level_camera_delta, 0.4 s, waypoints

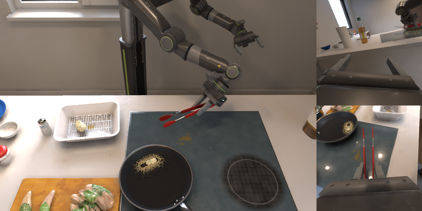R 165 759 725, -64 71 -29, -42 0 91, 29. L 516 768 1199, 16 7 -98, -94 30 -14, 110. Camera 844, 0 71 70, 100 0 0

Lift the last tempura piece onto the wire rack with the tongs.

R500496499499500501499 L500500500500500500500
